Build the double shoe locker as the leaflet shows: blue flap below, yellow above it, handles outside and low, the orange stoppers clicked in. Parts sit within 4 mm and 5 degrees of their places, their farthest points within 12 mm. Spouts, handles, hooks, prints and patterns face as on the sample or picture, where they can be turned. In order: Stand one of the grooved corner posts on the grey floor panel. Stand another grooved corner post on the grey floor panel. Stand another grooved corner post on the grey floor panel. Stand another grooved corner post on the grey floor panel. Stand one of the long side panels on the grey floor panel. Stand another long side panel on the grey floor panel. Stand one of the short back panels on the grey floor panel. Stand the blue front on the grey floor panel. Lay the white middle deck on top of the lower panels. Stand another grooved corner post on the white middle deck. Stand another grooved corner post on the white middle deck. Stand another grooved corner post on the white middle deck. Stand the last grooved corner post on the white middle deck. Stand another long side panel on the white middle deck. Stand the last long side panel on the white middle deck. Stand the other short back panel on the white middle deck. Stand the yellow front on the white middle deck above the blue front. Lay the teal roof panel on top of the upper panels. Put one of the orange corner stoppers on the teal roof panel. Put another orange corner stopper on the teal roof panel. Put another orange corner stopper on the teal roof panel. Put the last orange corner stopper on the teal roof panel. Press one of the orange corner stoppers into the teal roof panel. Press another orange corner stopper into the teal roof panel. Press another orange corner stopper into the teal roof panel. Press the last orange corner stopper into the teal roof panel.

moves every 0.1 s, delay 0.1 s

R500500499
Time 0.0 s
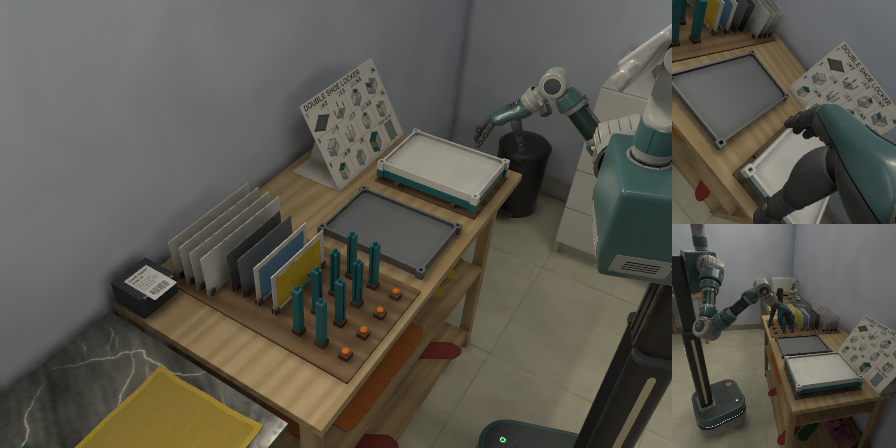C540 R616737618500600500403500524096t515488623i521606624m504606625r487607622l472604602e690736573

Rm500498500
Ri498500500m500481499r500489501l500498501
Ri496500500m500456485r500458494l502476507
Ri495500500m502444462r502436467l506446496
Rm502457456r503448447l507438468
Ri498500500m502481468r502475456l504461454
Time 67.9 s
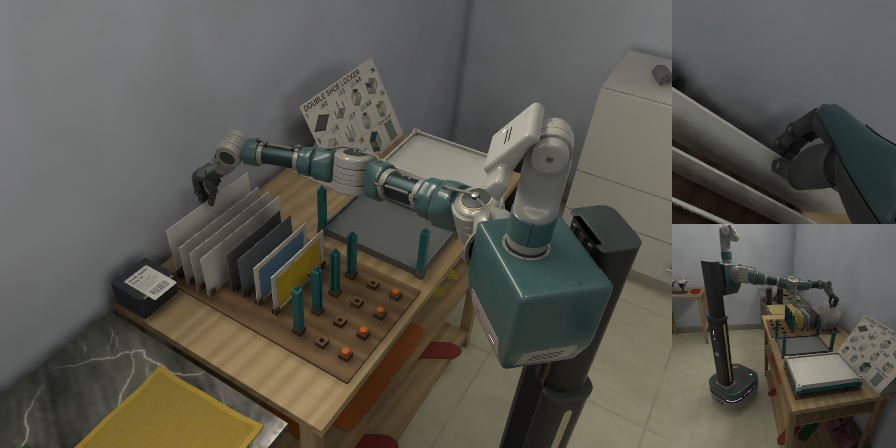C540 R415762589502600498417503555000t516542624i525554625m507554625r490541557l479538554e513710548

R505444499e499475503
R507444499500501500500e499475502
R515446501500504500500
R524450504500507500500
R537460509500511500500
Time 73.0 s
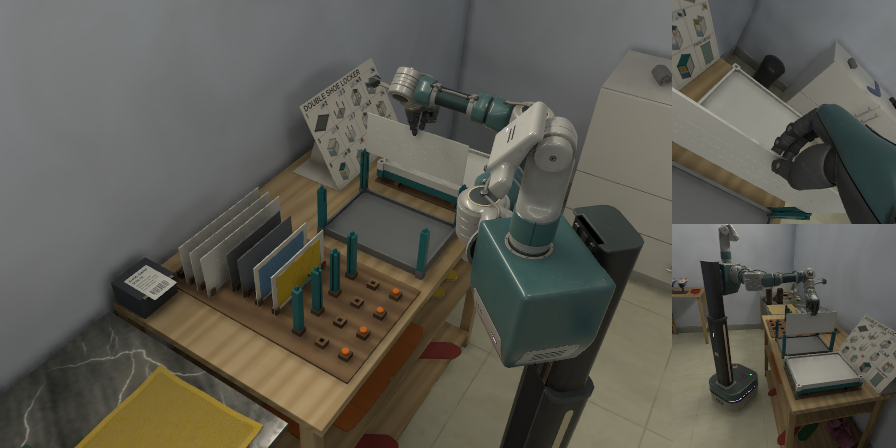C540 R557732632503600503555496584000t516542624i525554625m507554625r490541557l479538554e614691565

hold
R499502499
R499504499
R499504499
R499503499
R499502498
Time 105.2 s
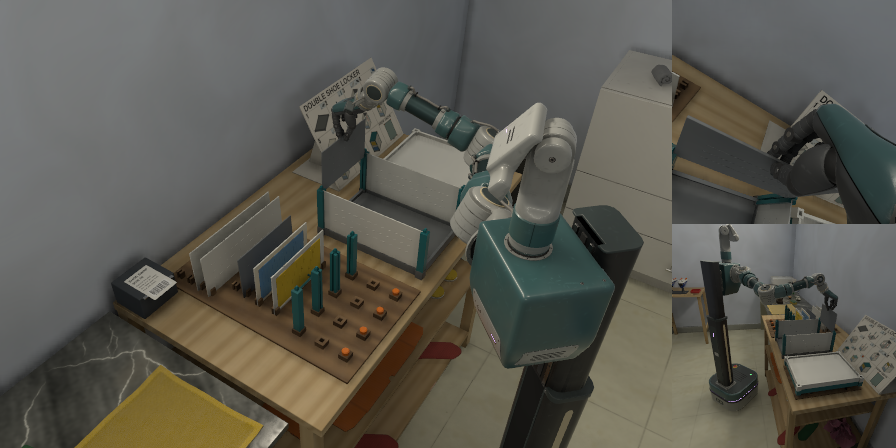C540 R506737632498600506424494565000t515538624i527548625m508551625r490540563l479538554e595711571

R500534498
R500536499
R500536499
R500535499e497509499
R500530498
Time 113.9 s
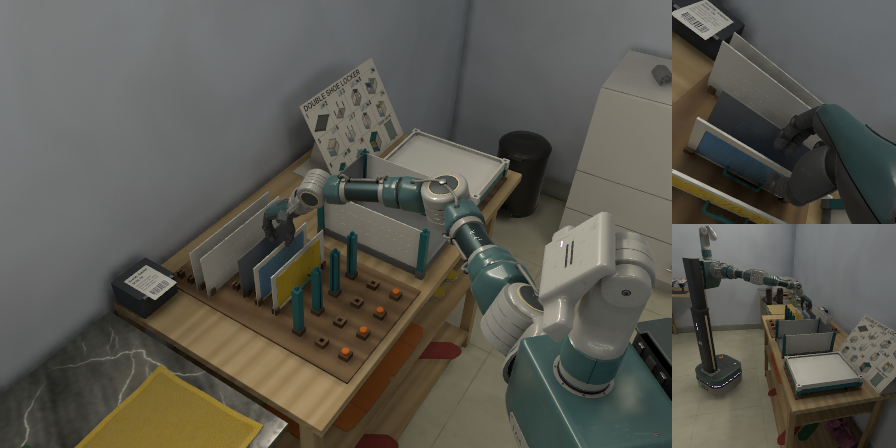C540 R465767555499600500417499556027t515526624i524568625m506567625r490540566l478539559e560699506

R502512499501500500500i500496500m500495500
R502508499t500503500i500496500m500495500
R502504498t500503500i500495500m500495500
Rt500504500i500495500m500495500
Ri500495500m500495500
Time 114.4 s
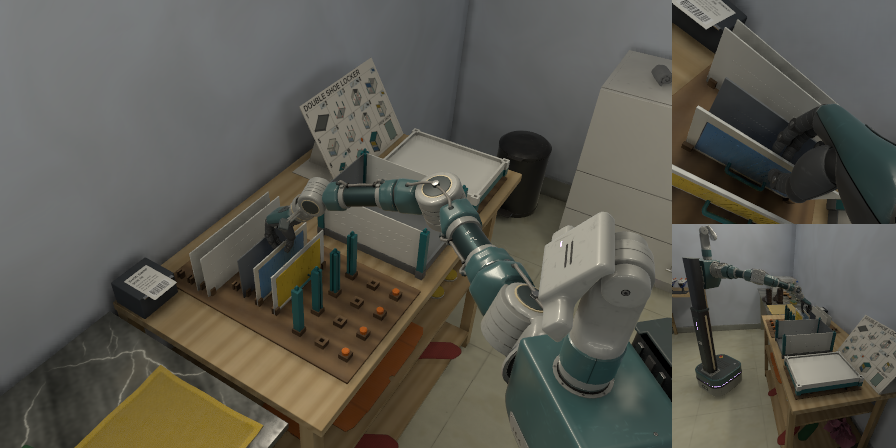C540 R465772555499600501417499556016t515530624i524561625m506560626r490540566l478539559e558699506

Rt500504500i500495500m500494500
Rt500504500i500495500m500494500
Rt500504500i500495500m500494500
Rt500504500i500495500
Rt500504500i500496500
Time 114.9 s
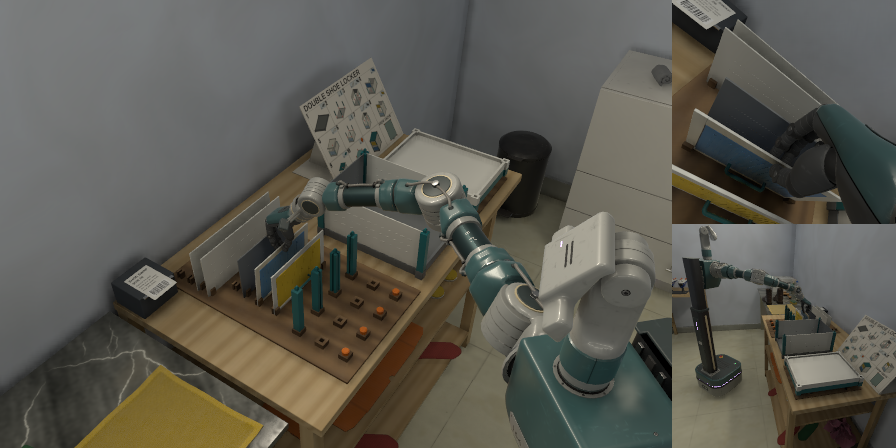C540 R465772555499600501417499556003t515535624i524554626m506552626r490540566l478539559e558699506

Rt501514495i498494497m499493496r500500499l500501499
Rt503529486i496487493m498485490r500500497l501501498
Rt504534481i496485491m498482488l501499495
hold
Rt505532483
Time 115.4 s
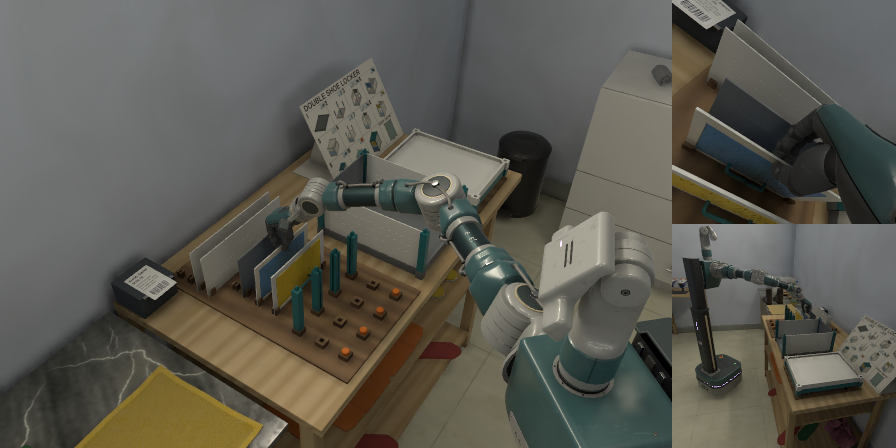C540 R465772555499600501417499555000t515539623i521551624m507551625r490540563l479539556e558699506

hold
Ri500485493
Rt505532483
hold
hold
hold
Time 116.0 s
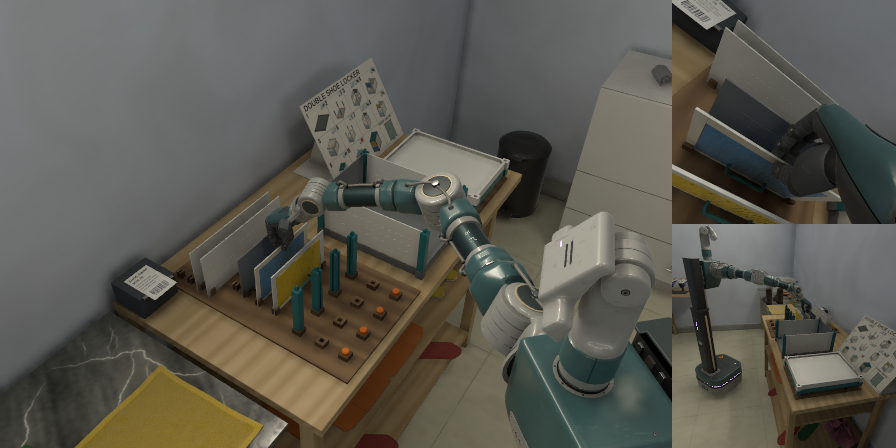C540 R465772555499600501417499555000t515539623i523551624m507551625r490540563l479538554e558699506

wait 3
R503497497
hold
hold
R502498498
hold
R502497498
R502490498
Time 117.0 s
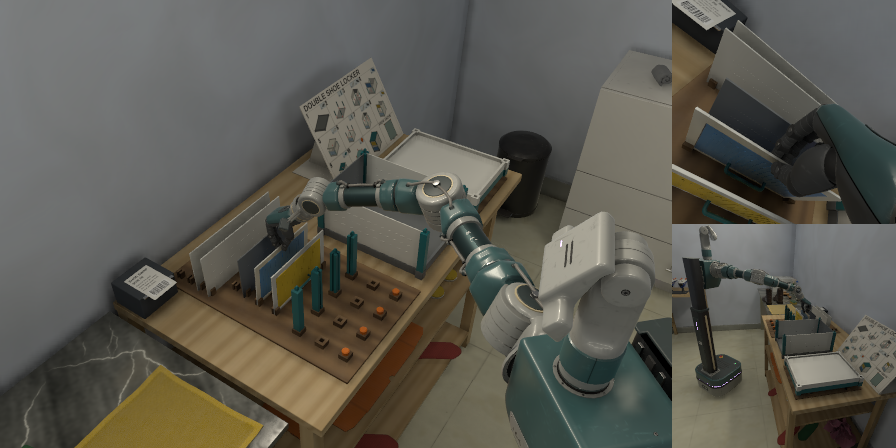C540 R465772555499600501417499555000t515539623i523551624m507551625r490540563l479538554e558699506

R502481498
R503471497
R503464497
R502454497
R502447497
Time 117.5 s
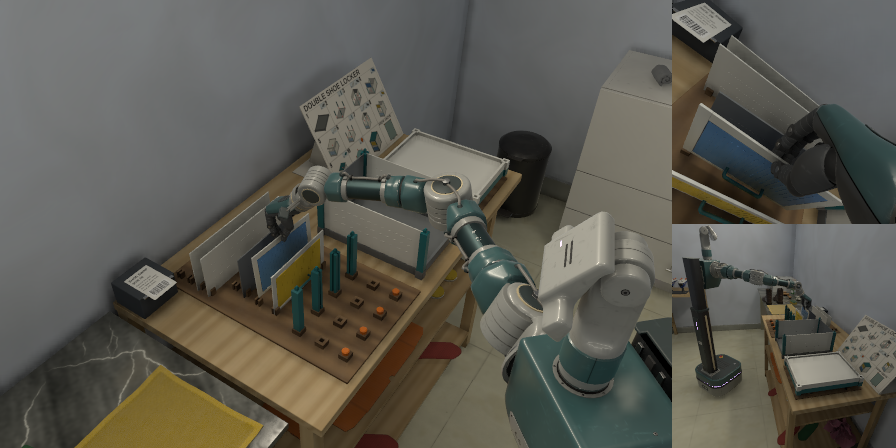C540 R465762555499600501417498556000t516539623i523551624m507551625r490540563l479538554e562699506

R506443498
R512444501
R524449504
R535457507
R546471510
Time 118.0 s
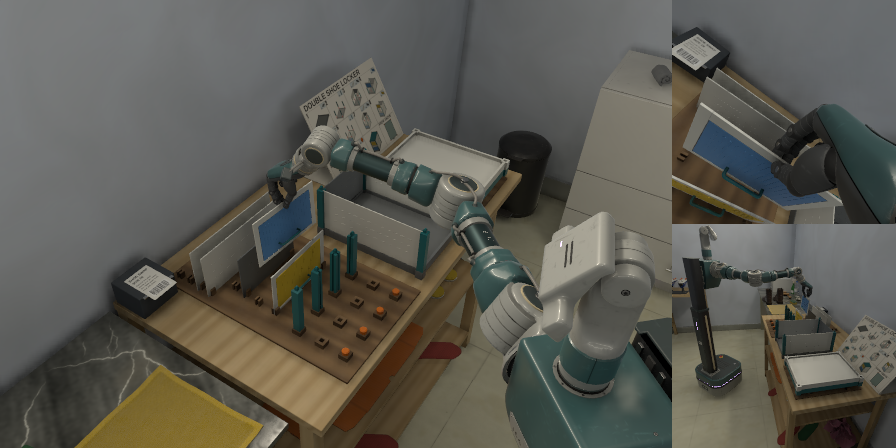C540 R470735556499600501417498556000t516539623i523551624m507551625r490540563l479538554e566700507

R552482512500500501500
R556492513e532520499
R556496514e529521497
R556498513e528520495
R556498513500500500500
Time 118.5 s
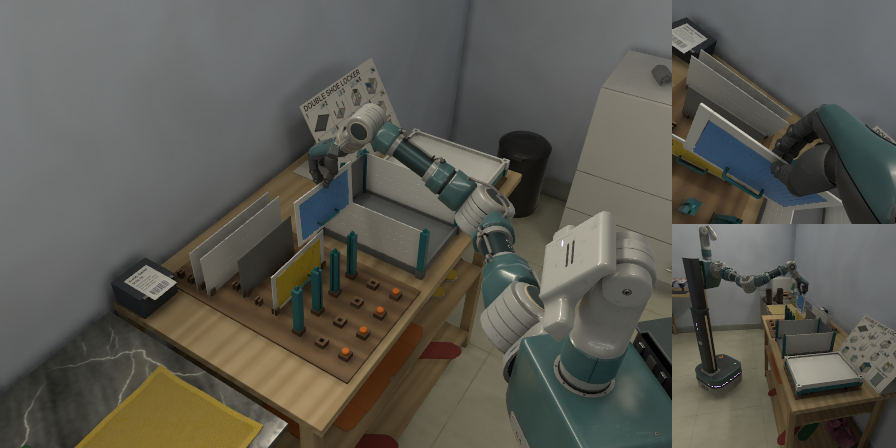C540 R496726563498600502417497556000t516539623i523551624m507551625r490540563l479538554e582709507

R556498513
R555498513500500501500
R555498513e520510494
R555498514
R555498514501500500500
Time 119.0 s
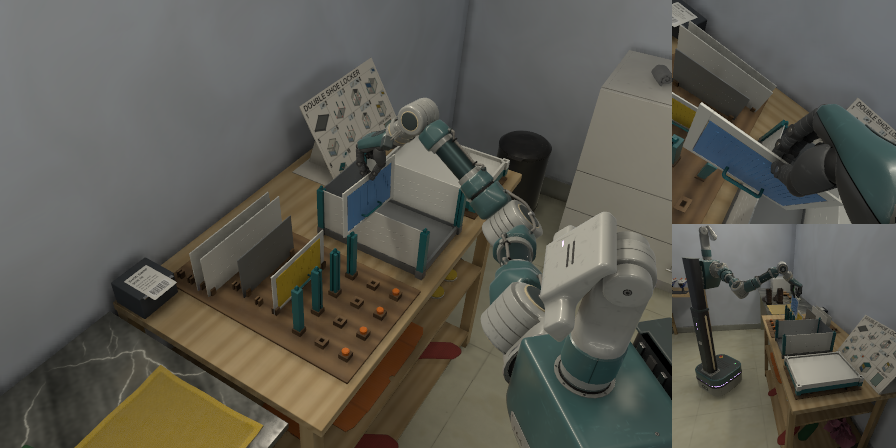C540 R524725571496600502417496556000t516539623i523551624m507551625r490540563l479538554e597716504

R556498514
R556498513
R555498513500500500500
R554498513500500501500
R552498513e505495499
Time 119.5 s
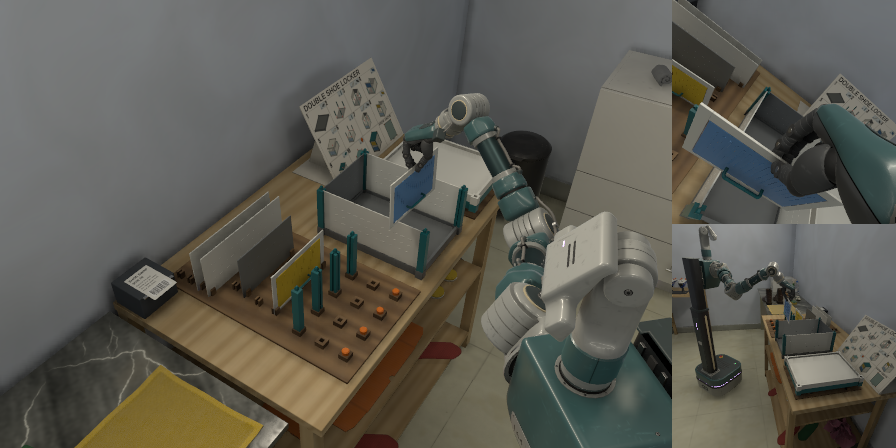C540 R553724579496600503417495556000t516539623i523551624m507551625r490540563l479538554e607717500

R546498511e500494501
R537500509e500493500
R522505505e502495499
R510509501
R501507499
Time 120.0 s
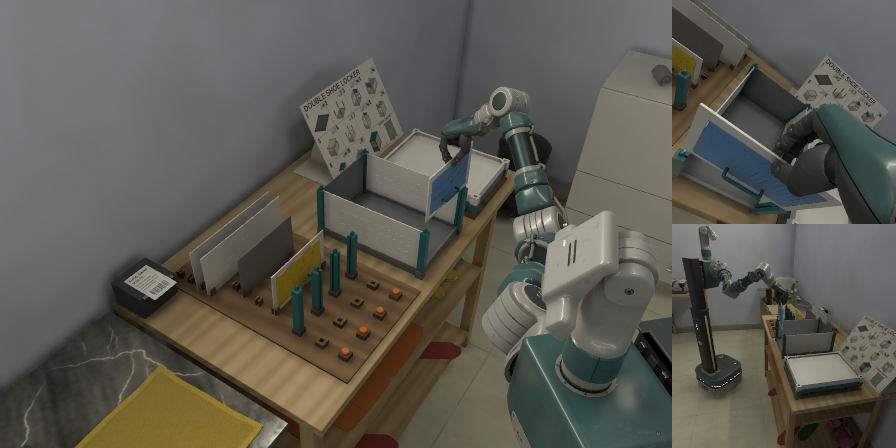C540 R575725585495600503417494556000t516539623i523551624m507551625r490540563l479538554e610715499

R499502498501500500500
hold
hold
hold
hold
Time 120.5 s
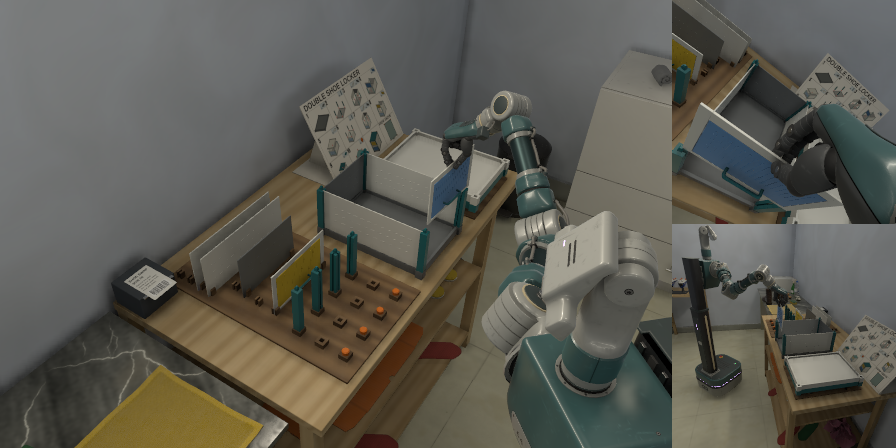C540 R576727585495600503417494556000t516539623i523551624m507551625r490540563l479538554e611716499

R498500499
R496500499
hold
hold
R499499498
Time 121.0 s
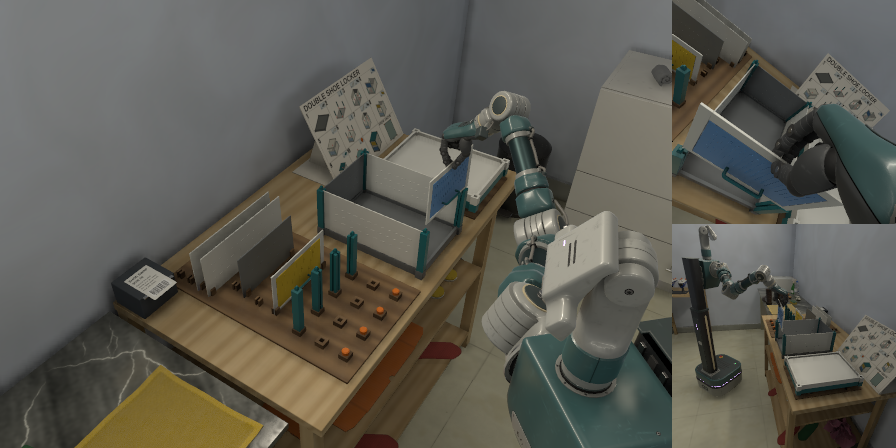C540 R575727585495600503417494556000t516539623i523551624m507551625r490540563l479538554e610716499

hold
hold
R499500499501499500500
R499502499501497501500
R499504500501496501500
R499506500502496501500
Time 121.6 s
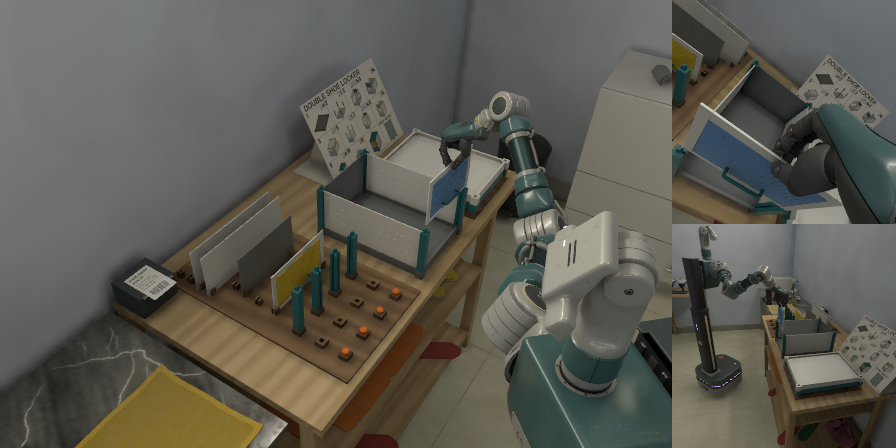C540 R575728585494600504416493554000t516539623i523551624m507551625r490540563l479538554e610717499

R499508499
R499508498
R499505498
hold
hold
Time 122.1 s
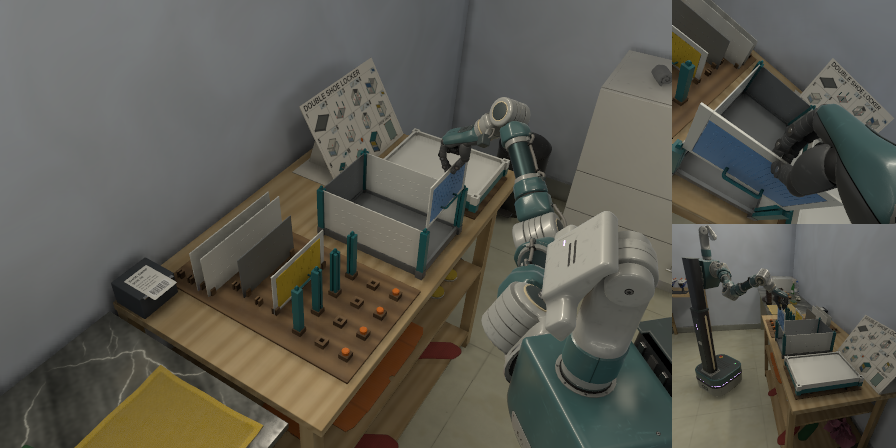C540 R575732586493600505415491551000t516539623i523551624m507551625r490540563l479538554e610719499

R499499498
hold
R499501498500499500500
R499503498
R499504498
R500504498
hold
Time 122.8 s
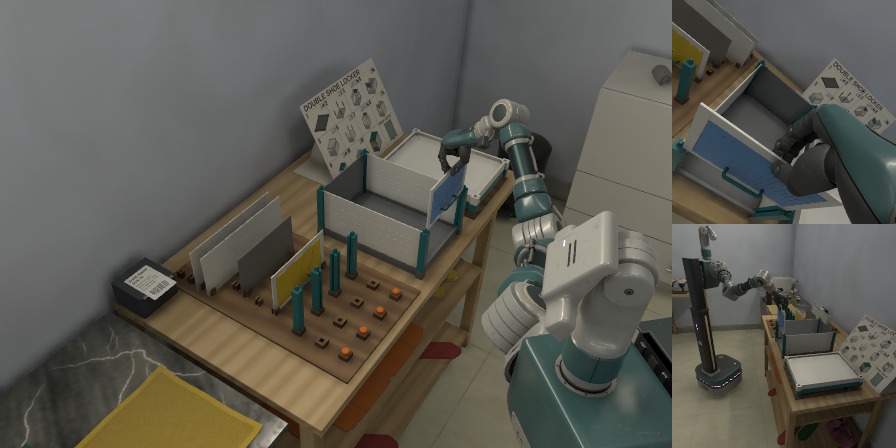C540 R575733586493600505414491551000t516539623i523551624m507551625r490540563l479538554e610719498

R499501498
hold
hold
R499506498
R499515498
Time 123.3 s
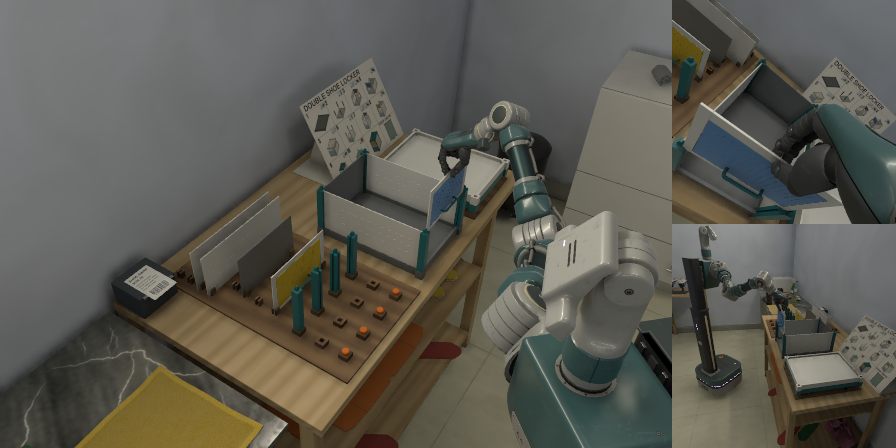C540 R575734586493600505414491551000t516539623i523551624m507551625r490540563l479538554e610720498

R499525499
R499531499
R499534498
R499535498
R499535498500499500500
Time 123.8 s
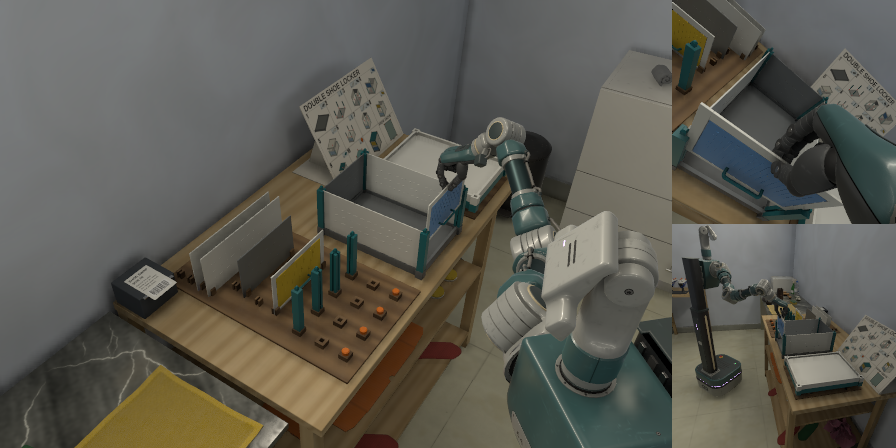C540 R575747586493600505414492551000t516539623i523551624m507551625r490540563l479538554e610726496

R499535499
R498530499
R499525498
R499517498
R499512498
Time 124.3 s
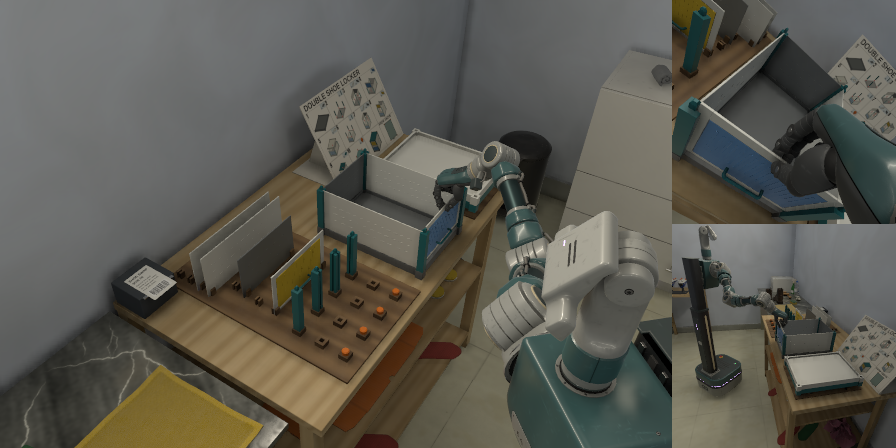C540 R575764586493600505414492550000t516539623i523551624m507550625r490540563l479538554e608733494

hold
hold
R499502499t503525488i497488494m498487492
Rt501509497i499496499m499495498
Rt500499500i500501500m500501500
Rt500499500i501501500
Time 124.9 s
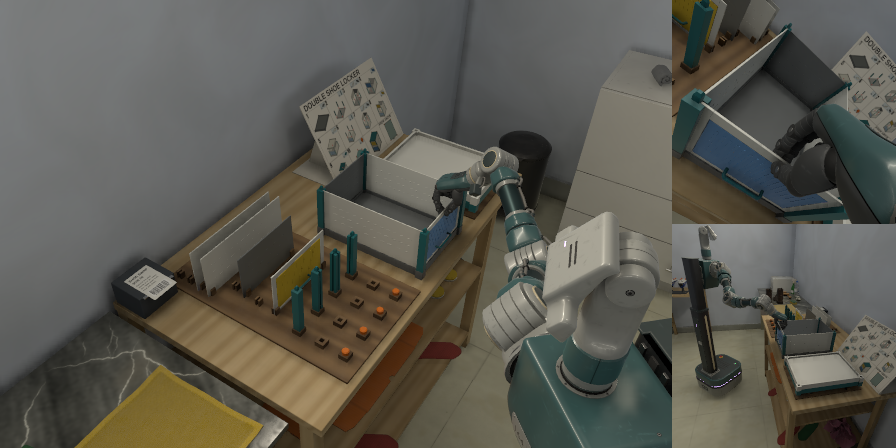C540 R575766586493600505414491550000t516539623i522552625m507551625r490540563l479538554e607734494

Rt500499500i500502500m500502500
Rt500499500i500502500m500502500
Rt500495500i500506500m500508500l500500501
Rt500490500i501510500m500512500r500500502l500500502
hold
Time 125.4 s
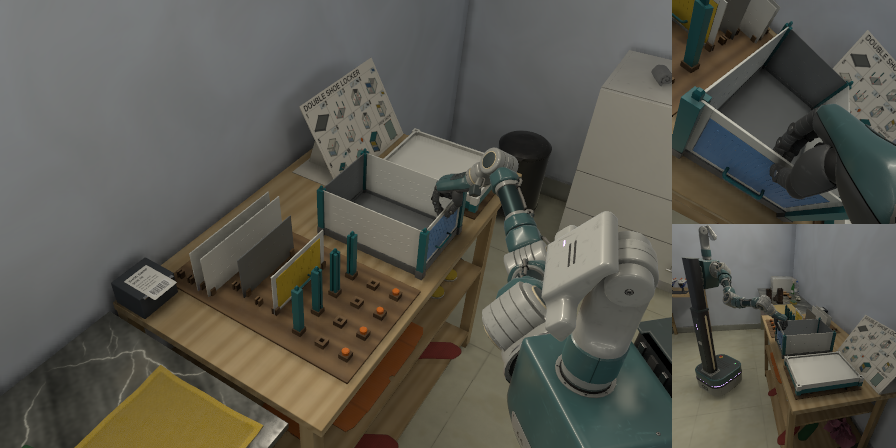C540 R575767587493600505414492550005t516535624i523555625m507554625r490540563l479538554e607734493

Rt499496501i501506501r500500502l500501503
R499497498t499501501r500500502l500501503
R500488498
R500477498t500501500
R499463498l500500501
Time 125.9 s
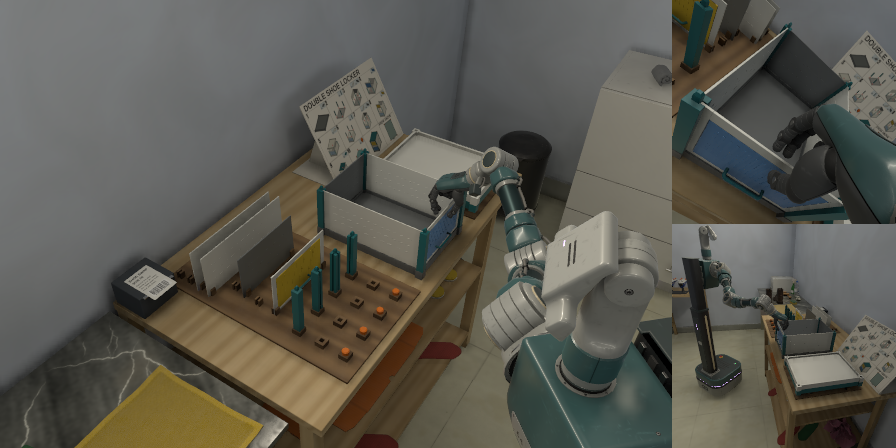C540 R575766586493600505414492550021t515528625i524564626m507565625r490540566l479539559e607734493

R499455498
R499454498
R499460498
R499470498
R499480498
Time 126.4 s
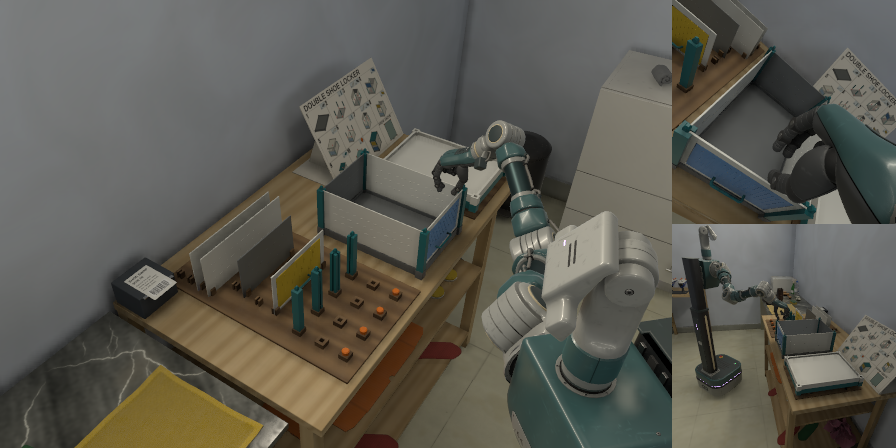C540 R575746586493600505414491550021t515529624i524564626m507565625r490540566l479539559e609726496

R499490498
R499496498
hold
hold
hold
B500498498
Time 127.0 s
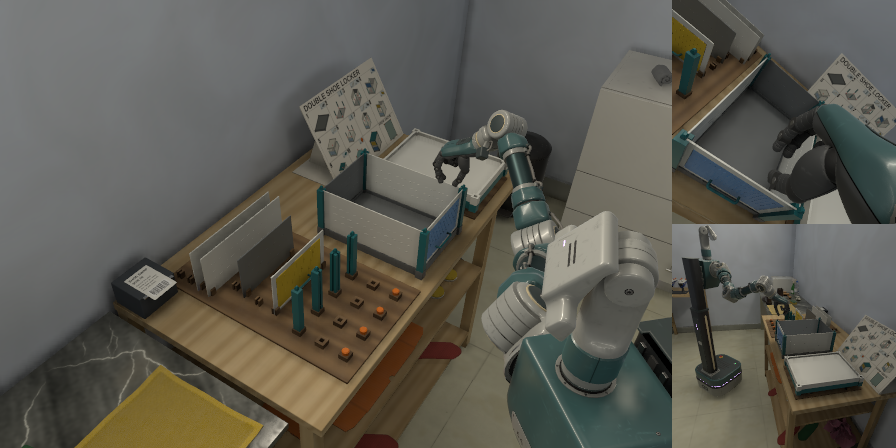C540 R575740586493600505414492550021t515529624i524564626m507565625r490540566l479539559e610723497

B501495495
B501490491
B501486487
B501482483
B502479479
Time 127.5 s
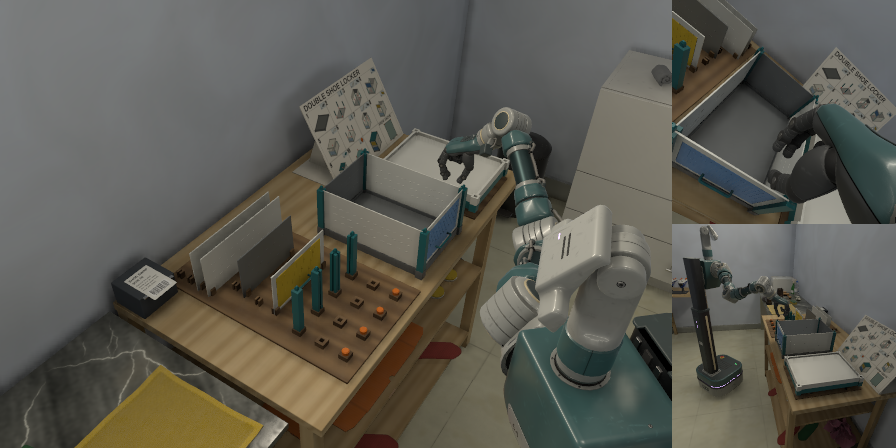C540 R579740591493600505415492552021t515529624i524564626m507565625r490540566l479539559e611723500

B503476476
B503472473
B503469470
B502466467
B503463464
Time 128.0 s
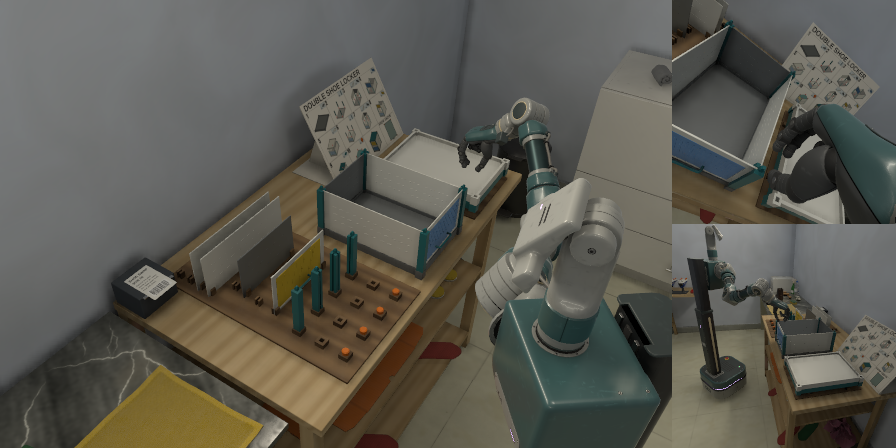C540 R595740605494600506421492560021t515529624i524564626m507565625r490540566l479539559e618723512

B503460461
B503458458
B503456457
B503454455
B503452454
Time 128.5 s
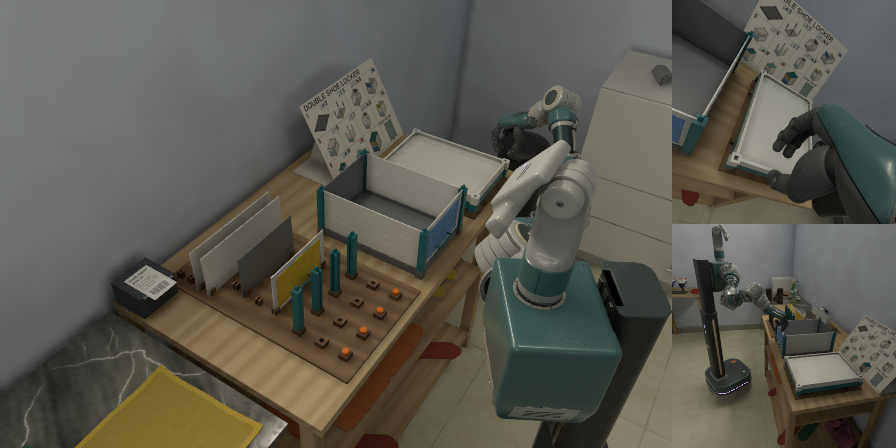C540 R622740624495600507430492571021t515529624i524564626m507565625r490540566l479539559e631723528

B503451452
B503451452
B503450451
B503450451
B504450451
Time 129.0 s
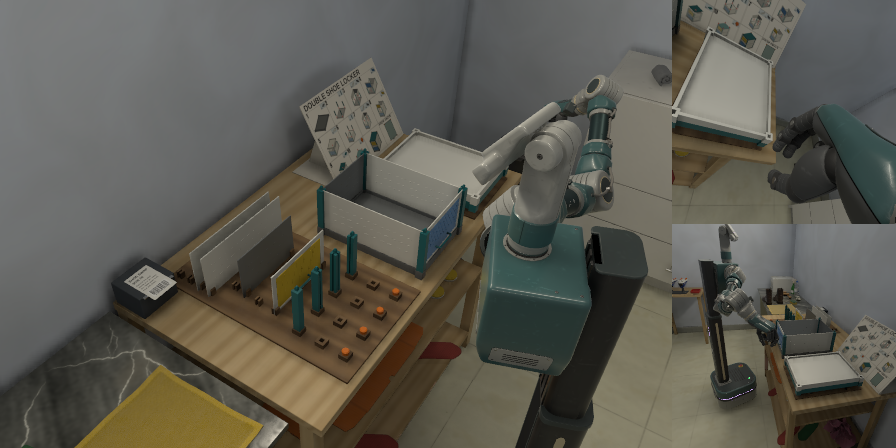C540 R658740642496600507443492582021t515529624i524564626m507565625r490540566l479539559e649723545

B504451452
B503451452
B503452453
B503453454
B503455456
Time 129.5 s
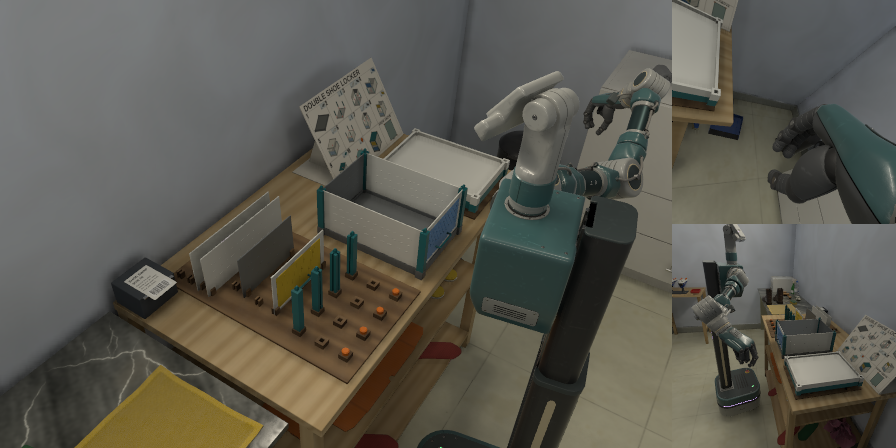C540 R696740653497600508458492590021t515529624i524564626m507565625r490540566l479539559e671723559

R498499499 B503457458
B503459460
B503462462
B503464465
B503467468
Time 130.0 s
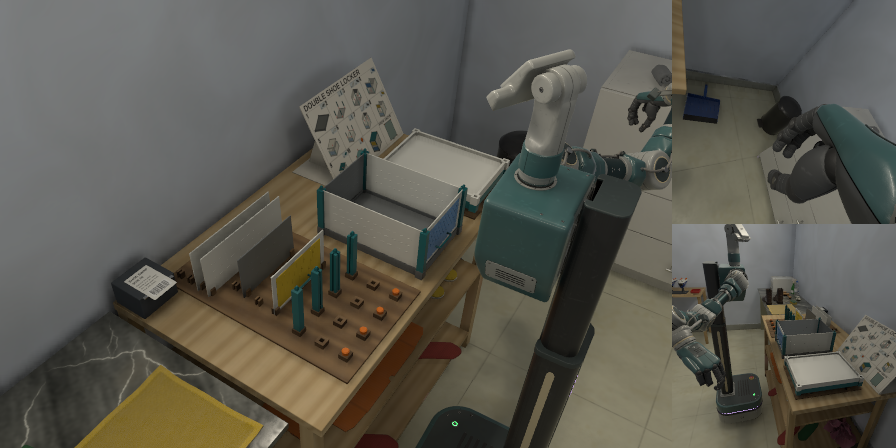C540 R729740657498600508472492596021t515529624i524564626m507565625r490540566l479539559e691723568

B503470471
B502474475
B502478478
B502481482
B502485485
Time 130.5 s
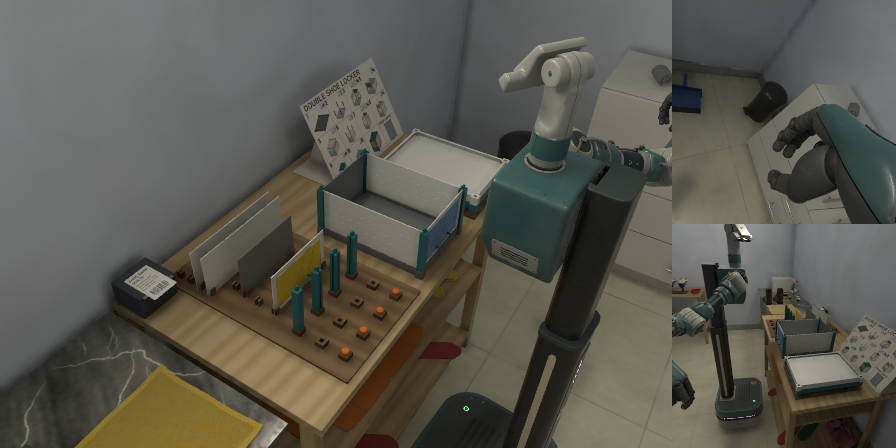C540 R750740657499600508481492598021t515529624i524564626m507565625r490540566l479539559e705723572

B501489489
B501493492
hold
hold
hold
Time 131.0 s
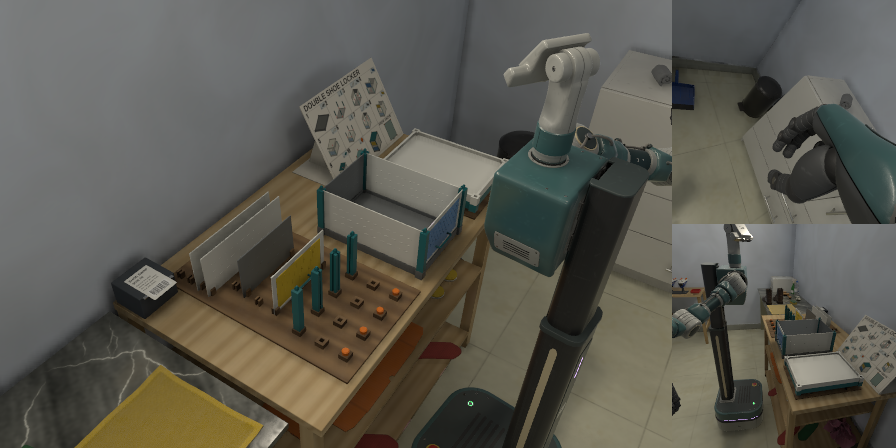C540 R757740656499600508484492598021t515529624i524564626m507565625r490540566l479539559e711723573

R498501500
R498507500e500505504
R498515500e500514504
R498521499e500519503
R498519499e500518503
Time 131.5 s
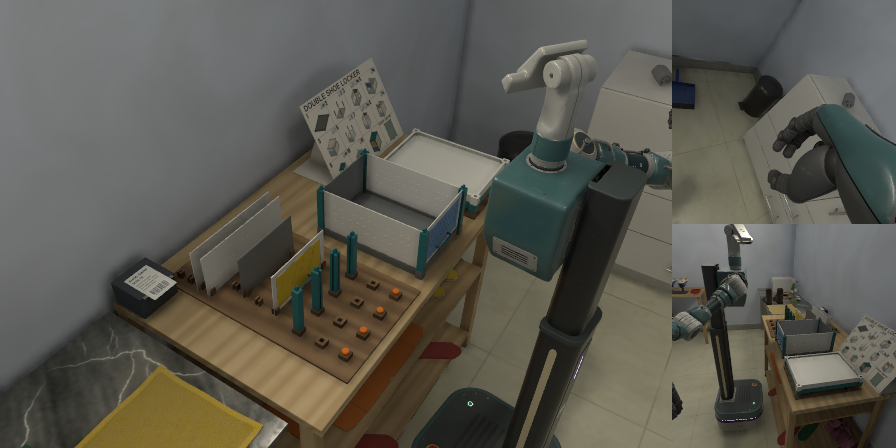C540 R757745656499600508484492598021t515529624i524564626m507565625r490540566l479539559e710726573

R498513499e500512503
hold
hold
R498499500
hold
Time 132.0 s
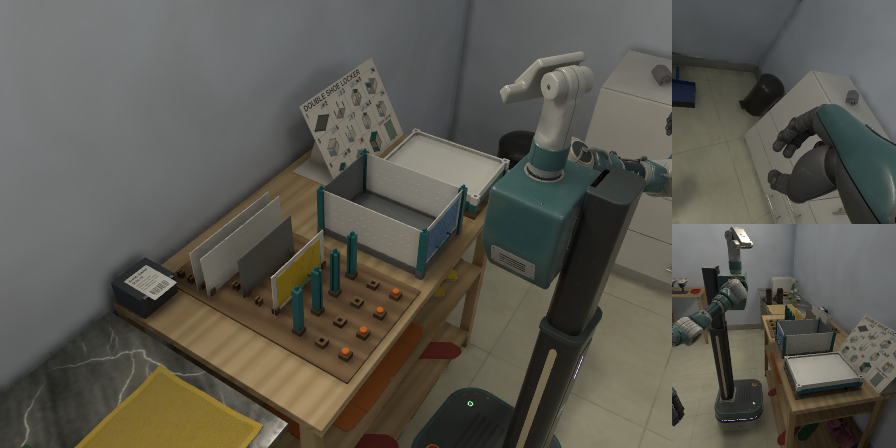C540 R757749656500600509484492598021t515529624i524564626m507565625r490540566l479539559e711732573

hold
Rt500494500i497493500m497496500r500497504l502499504
Rr499502509l501502508
Rm498497500r499502509l500502508
Rr499503510l499502508
Rr499504509l499503508
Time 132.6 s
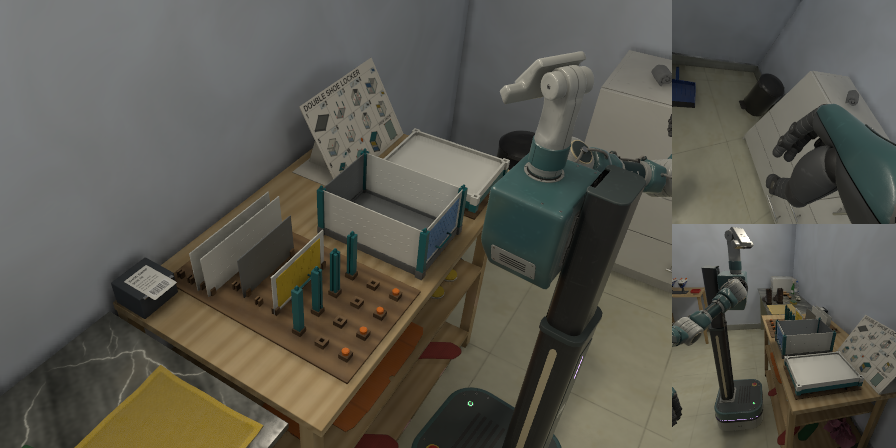C540 R757749656500600508484492598022t515523624i521558626m504561625r490541575l479540567e711732573

Rr499503508l499502507
Rr500502507l500502506
Rr500500505l500501505
Rr500500505l500500505
Rr500500505l500500504
Rr500500505l500500504
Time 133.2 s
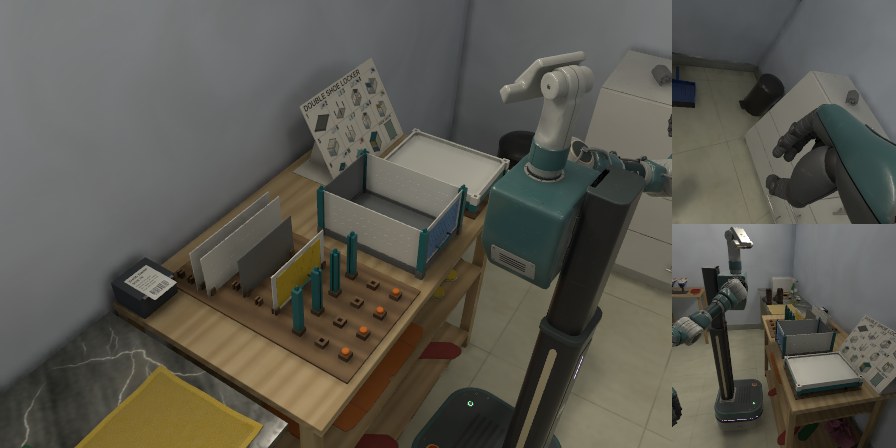C540 R757749656500600508484492598022t515523624i521557626m504561625r489544587l478542578e710732573

Rr500500505l500500504
Rr500500505l500500504
Rr500500505l500501504
Rr500501505l500501504
R499499499r500501505l500501504
Rr500501505l500501504
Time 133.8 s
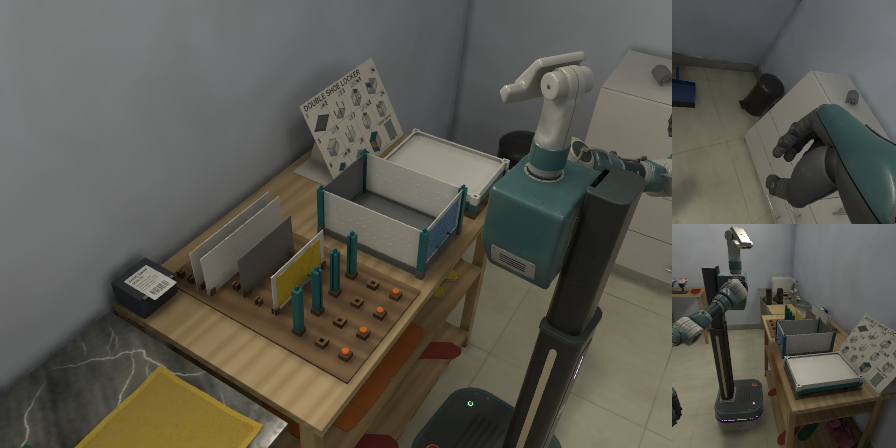C540 R757749656500600508484492598022t515523624i521557626m504561625r489544598l478543587e710732573

Rr500501505l500501504
Rr500502505l500501504
Rr500502505l500502504
R492500501499501500500r500502505l499502504
R482502505498502500500r500502505l499502504
R471505509497504501500r500503505l499502504
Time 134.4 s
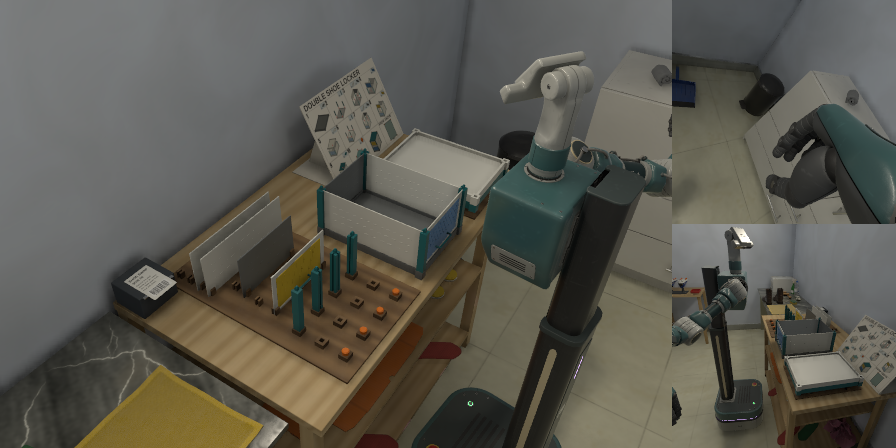C540 R756749656500600508484492598022t515523624i521557626m504561625r489547607l478545594e710732573

R462506513496505501500r499503505l499502504
R455507515495506501500r499504505l499502504
R450507517494507501500r499504504l499503504
R447508517493507502500r500504504l499503503
R447508517493507502500r500504504l499504503
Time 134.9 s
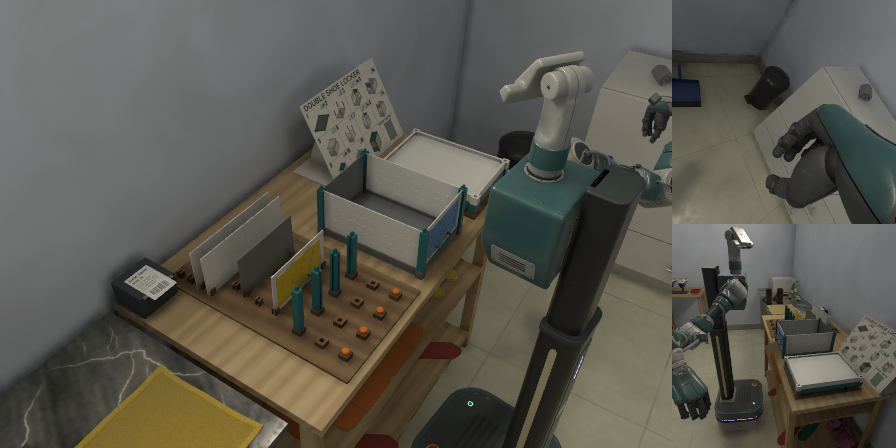C540 R738753663499600501493499600022t515523624i521557626m504561625r488552615l476549601e708740572

R447508517494507502500r500503504l499503503
R447508518494507501500r500503504l499503503e493504516
R447508518494507502500r500502502l499503503e492503519
R448508518494507502500l499503503e493499521
R448508517494507502500l499504503e493495522
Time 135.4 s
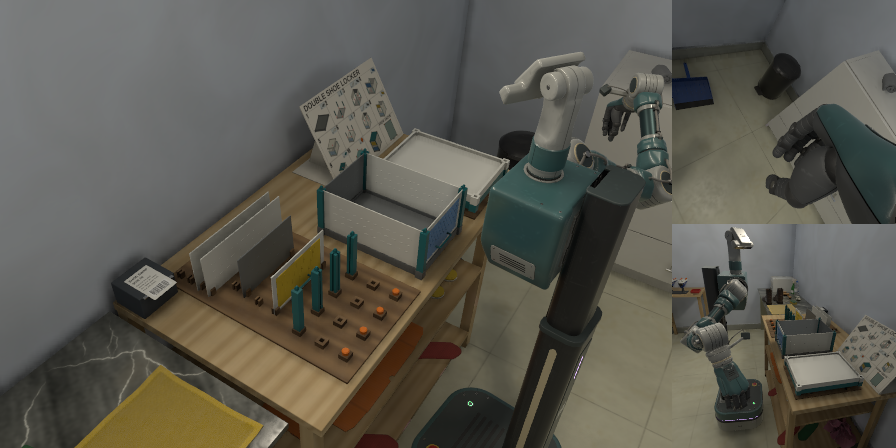C540 R711758671495599489506511599022t515523624i521557626m504561625r488558621l474554606e705742578

R448508517494508501500l499504502e492493524
R448507517494508501500e491491527
R448508517494507502500e490489529
R448508517494507502500e489486530
R448508517494507502500e488482531
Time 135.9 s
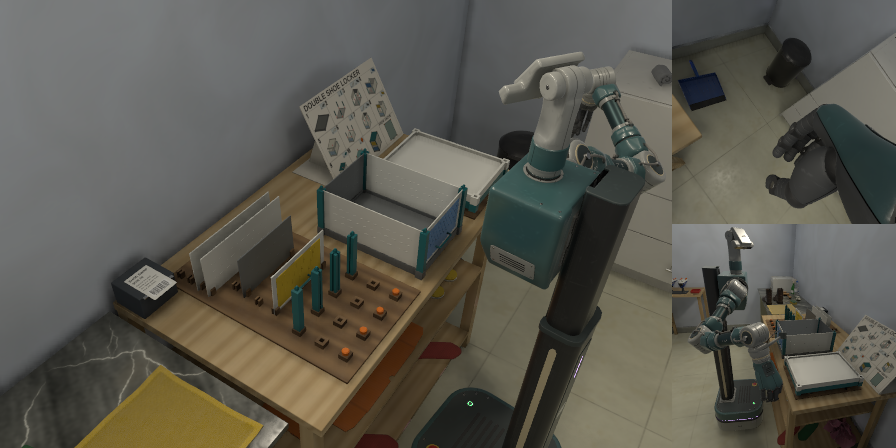C540 R684762680490597479518522596022t515522624i521557626m504561625r488558621l473559609e701739590

R448508517494507501500e486479533
R449508517494507502500e485474533
R450507516494508502500e486460534
R451507516494508501500e484446534
R452507516494508501500e475441538
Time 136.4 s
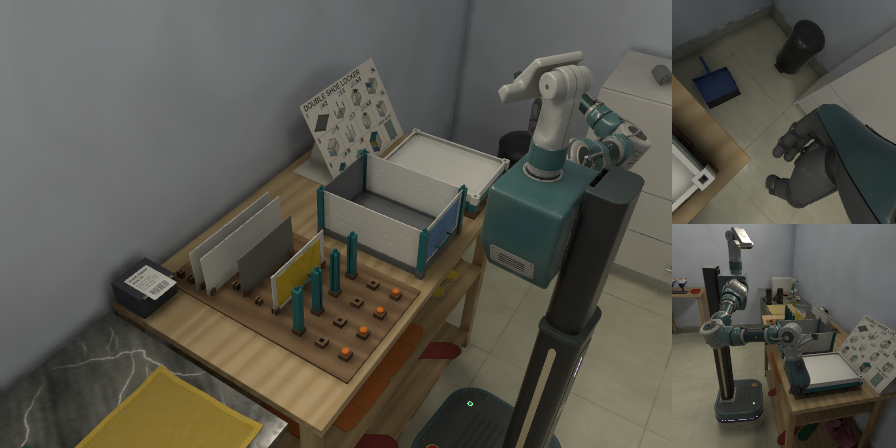C540 R658767689484594470529534590022t515522624i521557626m504561625r488558621l473559609e694726606

R451506517494508502500
R450506517495508502500e456456536
R450506517495507502500e450471533
R451507516495507501500e446487530
R452508515494507501500e444500526
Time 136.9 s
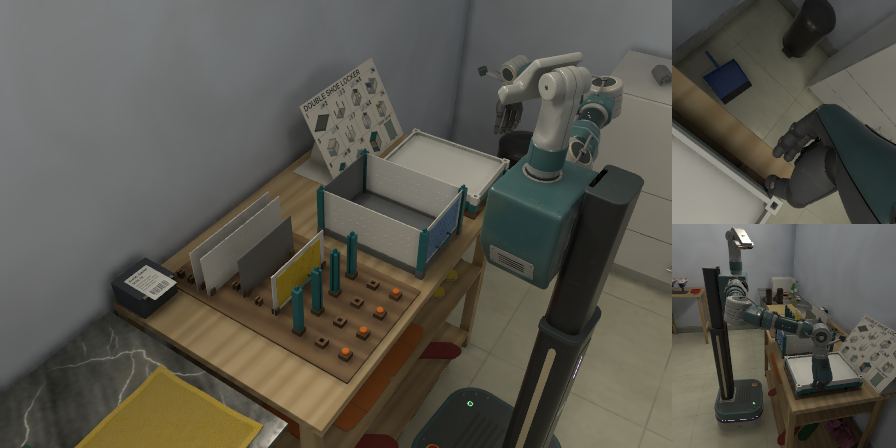C540 R631771698478590462540544581022t515522624i521557626m504561625r488558621l473559609e676701624

R457507513495506501500
R465505510496505502500
R473502508498504501500
R479502505498503501500
R485501503498502501500
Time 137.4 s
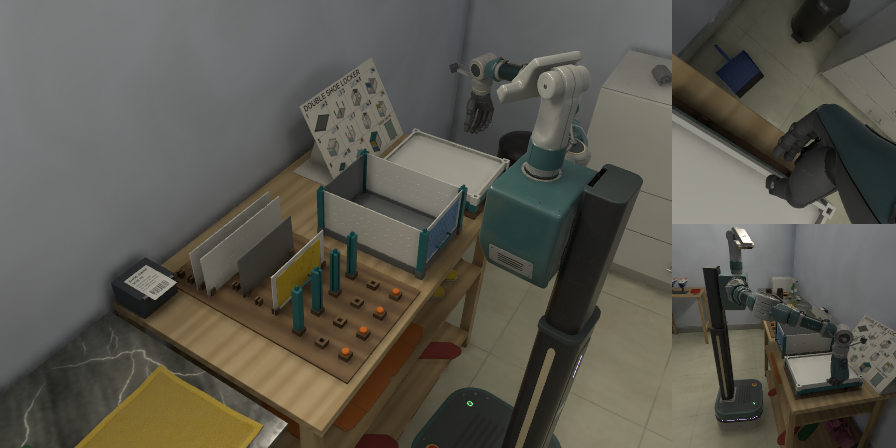C540 R610775705472586457546552572022t515522624i521557626m504561625r488558621l473559609e652702633

hold
R499499499
hold
hold
R500505495501500499500
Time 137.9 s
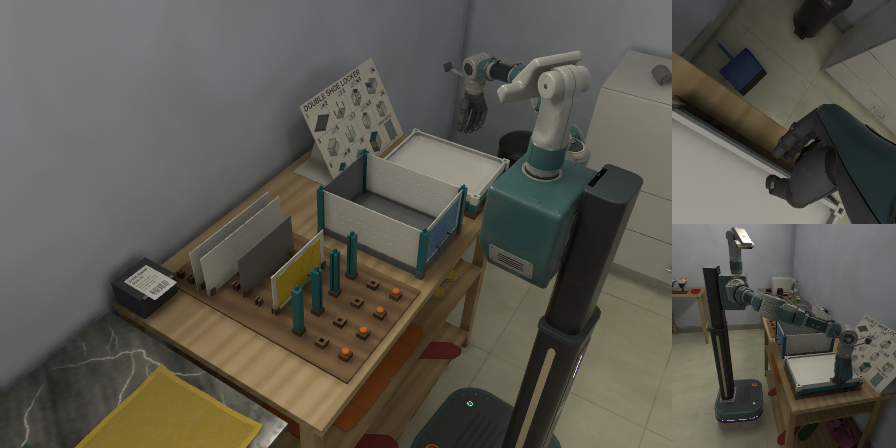C540 R606776706470584455547554570022t515522624i521557626m504561625r488558621l473559609e646703635

R499512492
R499519490
R498521489501500500500
R497521489
R497517491501500500500
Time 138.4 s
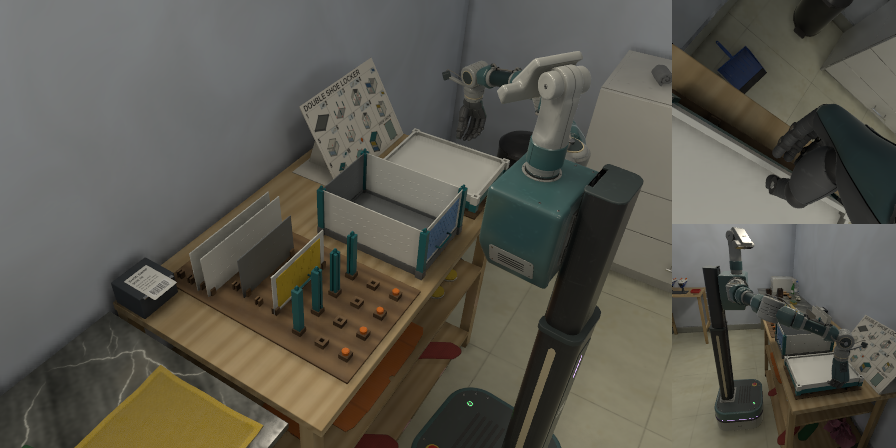C540 R606783703471585456547552571022t515522624i521557626m504561625r488558621l473559609e648705634

R498512493
R499507494
hold
R500500498
hold
